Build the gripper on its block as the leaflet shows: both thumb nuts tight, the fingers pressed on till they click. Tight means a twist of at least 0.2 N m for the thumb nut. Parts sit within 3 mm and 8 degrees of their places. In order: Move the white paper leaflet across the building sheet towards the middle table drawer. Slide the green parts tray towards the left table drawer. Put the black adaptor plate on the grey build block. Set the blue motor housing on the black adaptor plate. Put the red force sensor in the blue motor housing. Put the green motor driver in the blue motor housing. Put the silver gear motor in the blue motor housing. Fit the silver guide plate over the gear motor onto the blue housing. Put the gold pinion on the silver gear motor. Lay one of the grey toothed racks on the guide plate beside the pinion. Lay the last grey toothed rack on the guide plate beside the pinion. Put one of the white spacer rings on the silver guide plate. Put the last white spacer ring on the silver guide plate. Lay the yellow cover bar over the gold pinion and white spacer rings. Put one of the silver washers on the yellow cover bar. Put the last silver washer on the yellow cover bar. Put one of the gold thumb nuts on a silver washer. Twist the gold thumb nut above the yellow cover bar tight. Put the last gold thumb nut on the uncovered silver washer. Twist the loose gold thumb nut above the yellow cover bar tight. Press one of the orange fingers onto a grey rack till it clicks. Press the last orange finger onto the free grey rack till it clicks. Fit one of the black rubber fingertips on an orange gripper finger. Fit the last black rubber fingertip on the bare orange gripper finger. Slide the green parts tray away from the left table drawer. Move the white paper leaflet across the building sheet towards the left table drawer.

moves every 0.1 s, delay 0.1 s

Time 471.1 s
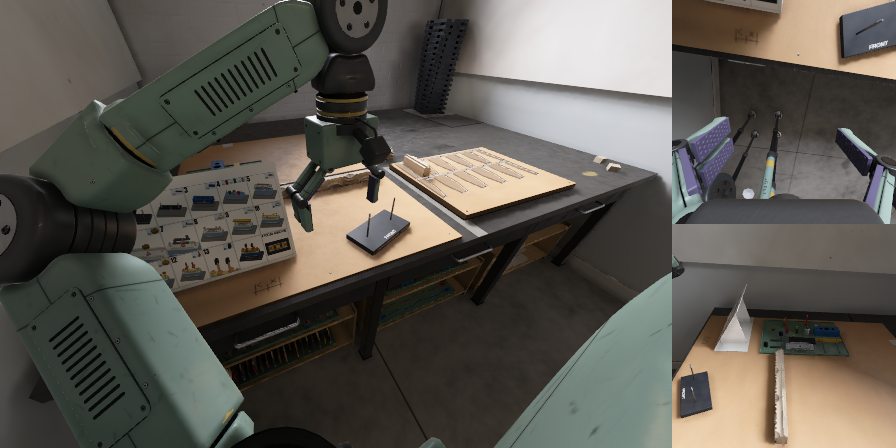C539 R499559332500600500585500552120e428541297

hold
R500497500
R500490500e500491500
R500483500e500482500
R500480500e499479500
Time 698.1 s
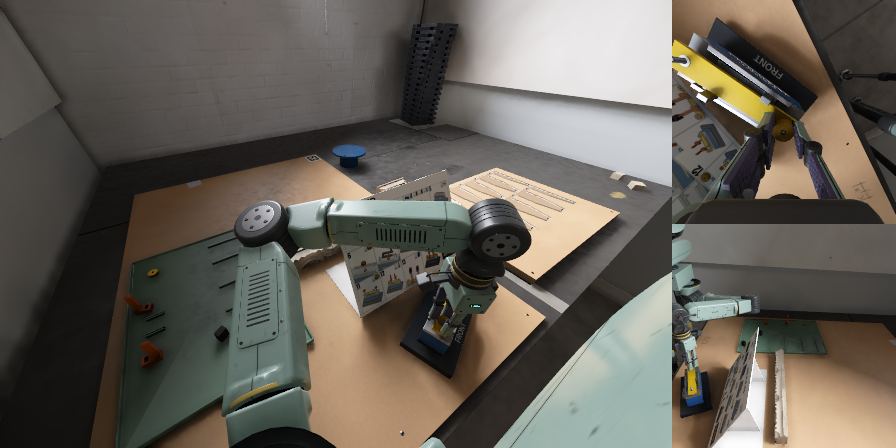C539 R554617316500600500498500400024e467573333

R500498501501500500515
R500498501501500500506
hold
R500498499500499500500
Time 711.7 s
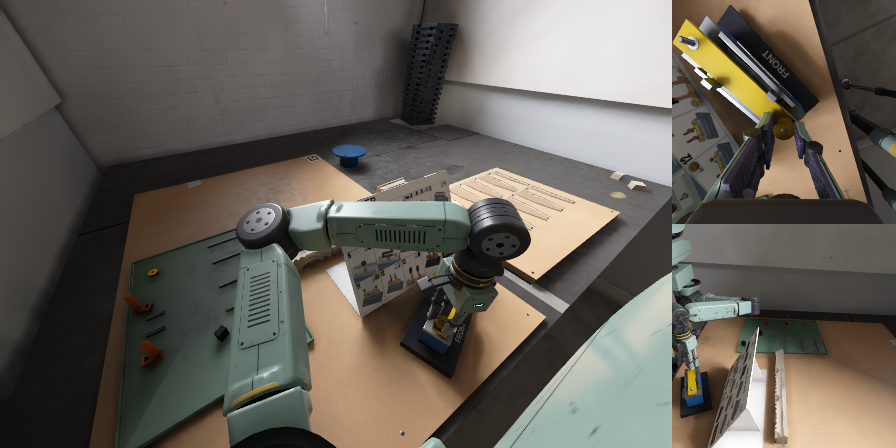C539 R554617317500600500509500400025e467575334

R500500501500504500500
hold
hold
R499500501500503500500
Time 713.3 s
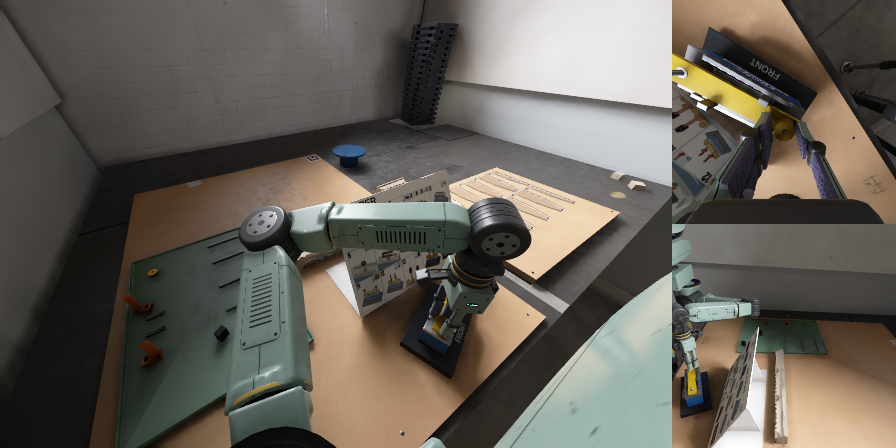C539 R554617317500600500487500401030e467577334

R500500500500467500500
R500500500500453500500
R500500500500448499500
R500500500500448499500
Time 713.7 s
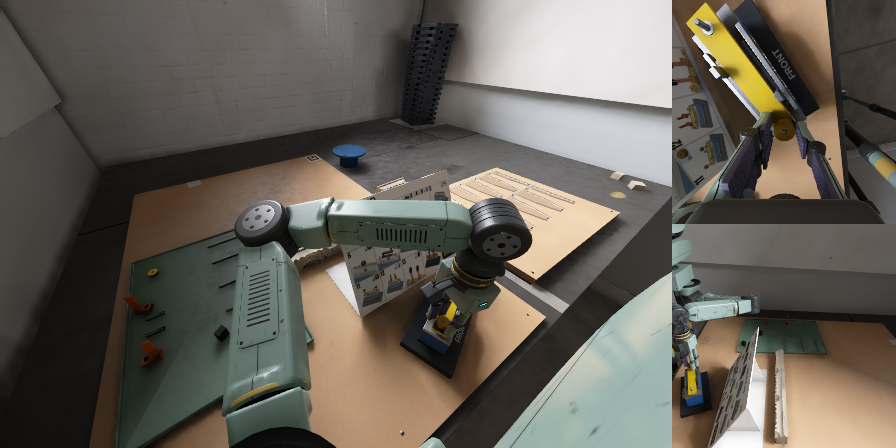C539 R554617317500600501540500408030e467573334

R500500500500448500500
R500499500500447500500
R500499500500447499500
R500500500500447499500
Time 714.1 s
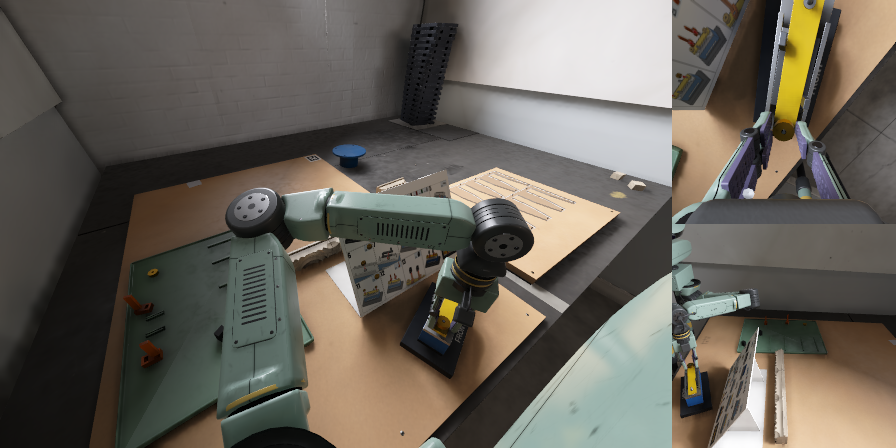C539 R554617317500600501593500465030e466566332

R500500500500448499500
R500500500500448499500
R500500500500448499500
R500500500499448500500e500488496
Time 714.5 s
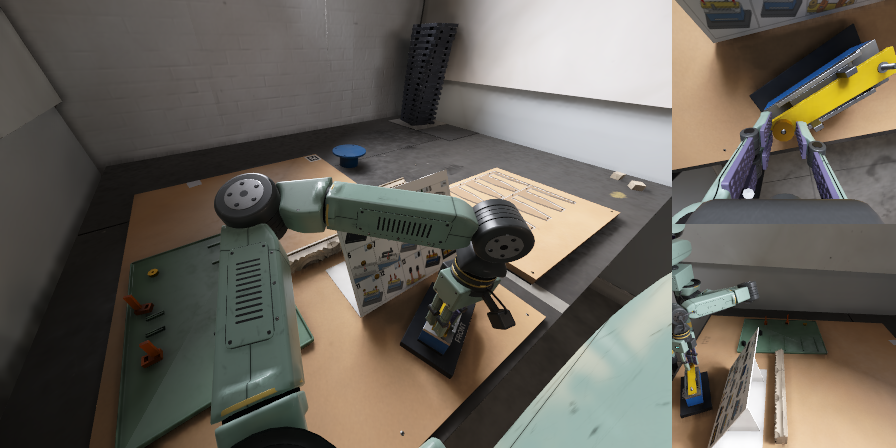C539 R554617317500600502591499542030e465558329

R500500501499447500500e500501501
R500500501500448499500
R500500500501448499500e499501500
R499499499500460500489e500508503
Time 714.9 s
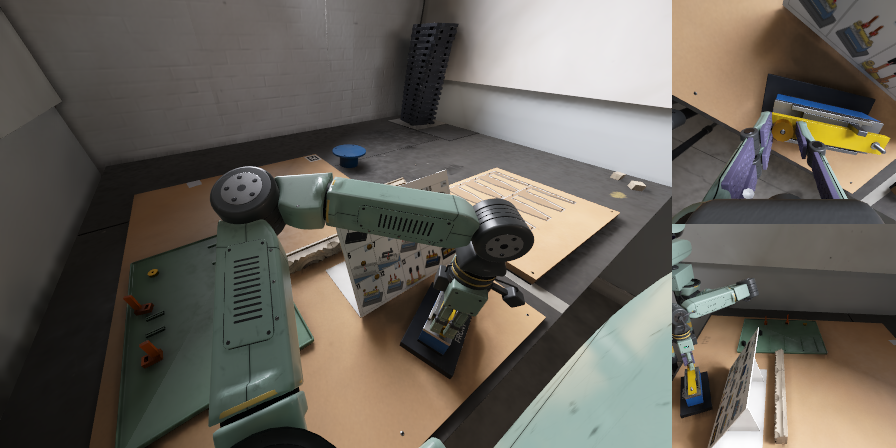C539 R554617317500600501532499595030e465554328

R500500500500480500500
hold
hold
hold
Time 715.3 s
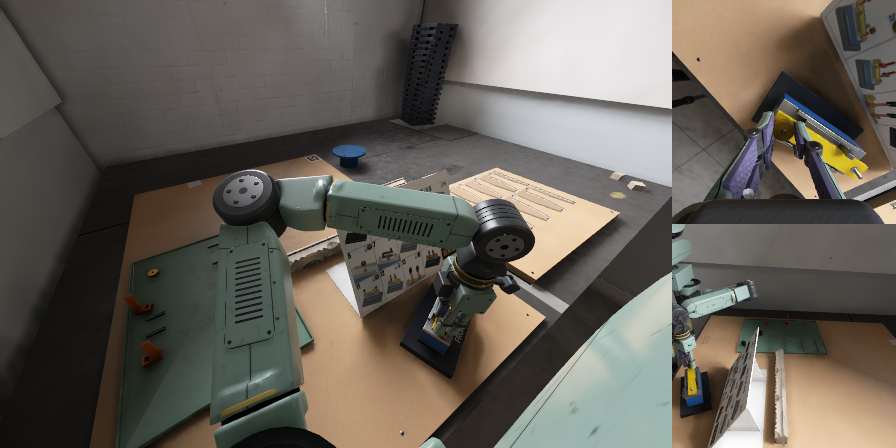C539 R554617317499600501505499600025e465556329

hold
R500500500500513500500
R500500500500534500500
R500500500500549500500
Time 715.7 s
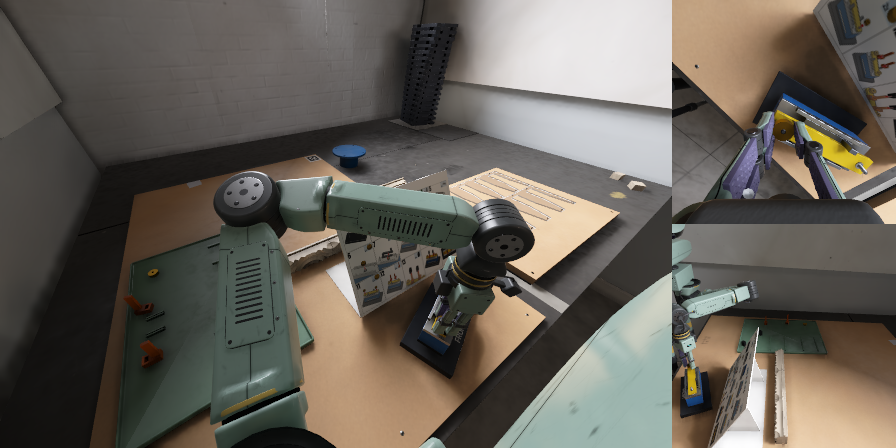C539 R554617317500600501521499598025e465557329

R500500500500554501500
R499500501501554501500
R500500501500554501500
R500500500500556501500
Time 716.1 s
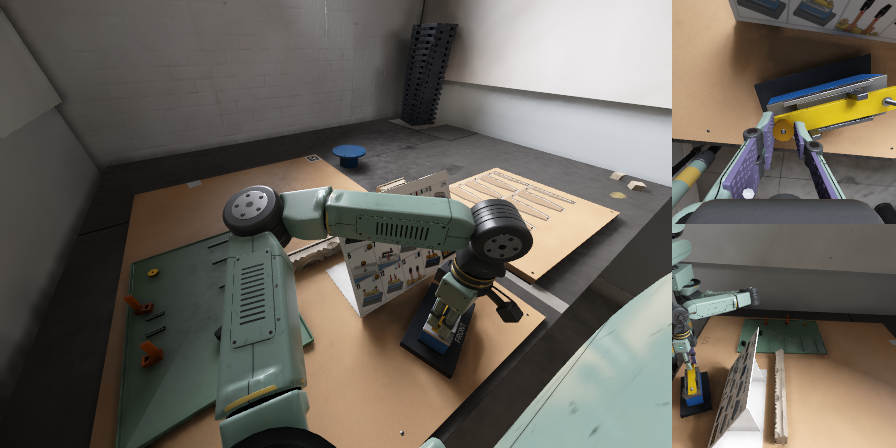C539 R554617317501600502585499553025e465564331

R500501500500555501500
R500501502500554501500e501501500
R500501500500555501500
R499500500501556500500
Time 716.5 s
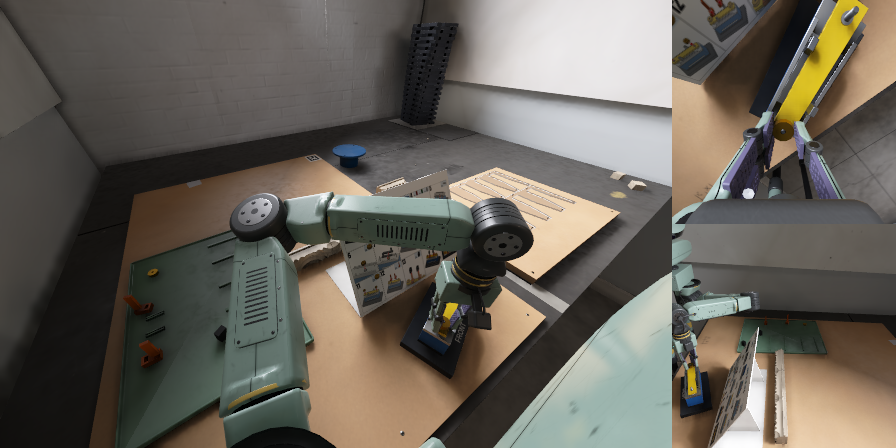C539 R554617317500600501596500473025e466569333

R500500501500554500500e500496499
R501500501500555500500
R499500500500555501500
R499500501500546500500
